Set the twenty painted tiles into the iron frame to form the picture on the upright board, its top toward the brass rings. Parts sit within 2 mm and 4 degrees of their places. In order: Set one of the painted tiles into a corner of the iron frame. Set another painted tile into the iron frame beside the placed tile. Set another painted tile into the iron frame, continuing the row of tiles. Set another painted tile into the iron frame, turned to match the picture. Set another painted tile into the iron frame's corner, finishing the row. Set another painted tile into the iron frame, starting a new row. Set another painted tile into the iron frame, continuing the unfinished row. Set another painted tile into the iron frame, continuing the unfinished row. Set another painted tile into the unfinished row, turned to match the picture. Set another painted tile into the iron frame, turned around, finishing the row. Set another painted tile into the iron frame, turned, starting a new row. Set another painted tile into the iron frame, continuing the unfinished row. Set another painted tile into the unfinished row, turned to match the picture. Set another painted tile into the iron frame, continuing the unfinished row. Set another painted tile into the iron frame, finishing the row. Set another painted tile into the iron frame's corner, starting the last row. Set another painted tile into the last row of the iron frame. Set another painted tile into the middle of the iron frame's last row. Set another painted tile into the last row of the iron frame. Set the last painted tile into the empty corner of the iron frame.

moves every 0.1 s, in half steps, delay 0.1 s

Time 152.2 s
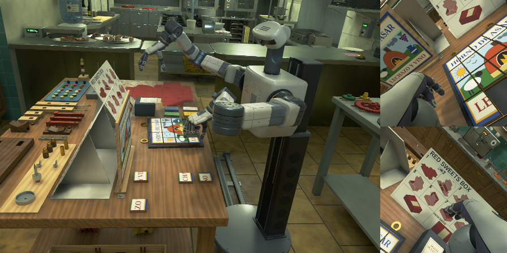C525 R457598620500600500403500475096t515488623i521606624m504606625r487607622l472604602e516597685 L513651540491600499598509515041t515492624i515415625m506456574r490460564l479461559e540594461

L488498390500502494500e623502402
L488498390499502496500e623504421
L488500390501502496500e625508434
L488504391501502496500
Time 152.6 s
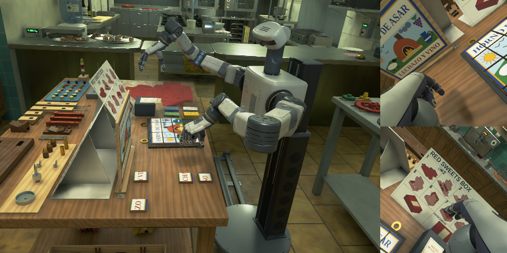C525 R457598620500600500403500475096t515488623i521606624m504606625r487607622l472604602e516597685 L511651520495600499599505514040t515491624i515415625m507456574r490460566l479461560e564596441

L488508391499502496500
L488516391499502496500
L488522396499502496500
L492528418
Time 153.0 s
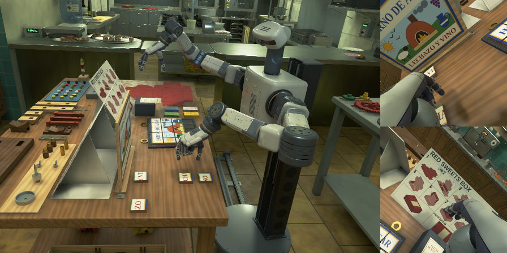C525 R457598620500600500403500475096t515488623i521606624m504606625r487607622l472604602e516597685 L508652495498600500599502512040t515491624i515415625m507456574r490460566l479461560e587599433

L496530446501502498500
L497520476
hold
hold
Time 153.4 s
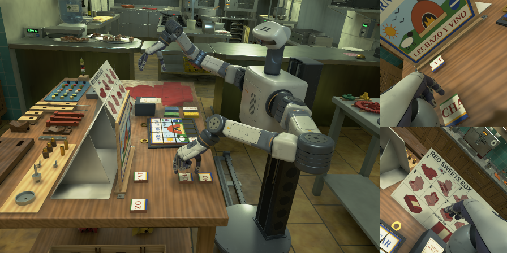C525 R457598620500600500403500475096t515488623i521606624m504606625r487607622l472604602e516597685 L507658482500600500599500510040t515491624i515415625m507456574r490460566l479461560e596602431

hold
L500514500
L500526500
L500530500
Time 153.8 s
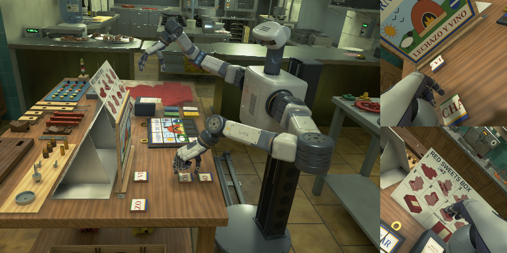C525 R457598620500600500403500475096t515488623i521606624m504606625r487607622l472604602e516597685 L507659482500600500599500510040t515491624i515415625m507456574r490460566l479461560e596602431

L500524500
hold
hold
hold
